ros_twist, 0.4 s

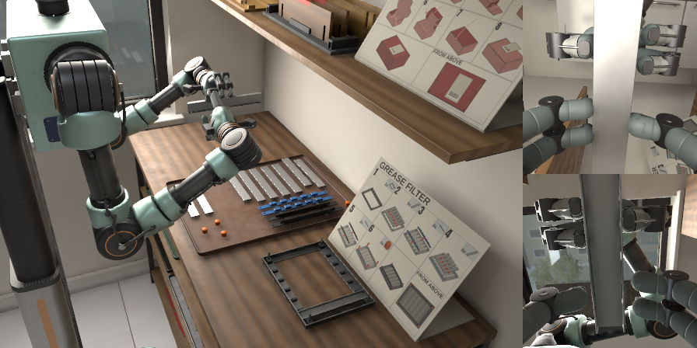R 369 -3 453, 0 100 0, -1 0 -100, 33, tips 0 -26 130, 12 24 131, -12 25 131. L 422 0 455, -1 -100 0, -1 0 -100, 23, tips 0 21 129, 12 -19 130, -12 -19 130. Base. Camera 25 -1093 974, 35 77 -53, 92 -40 2

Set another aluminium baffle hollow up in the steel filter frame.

right_twist: {linear: {x: 0.001, y: 0.034, z: 0.001}, angular: {x: 0.00, y: 0.00, z: 0.00}}
right_gripper: {position: 0.033}
right_thumb: {thumb_x: 0.000, thumb_y: 0.000, thumb_z: 0.000}
right_index: {index_x: 0.000, index_y: 0.000, index_z: 0.000}
right_middle: {middle_x: 0.000, middle_y: 0.000, middle_z: 0.000}
left_twist: {linear: {x: 0.000, y: 0.002, z: 0.000}, angular: {x: 0.00, y: 0.00, z: 0.00}}
left_gripper: {position: 0.008}
left_thumb: {thumb_x: 0.000, thumb_y: 0.000, thumb_z: 0.000}
left_index: {index_x: 0.000, index_y: 0.000, index_z: 0.000}
left_middle: {middle_x: 0.000, middle_y: 0.000, middle_z: 0.000}
cmd_vel: {linear: {x: 0.000, y: 0.000}, angular: {z: 0.000}}
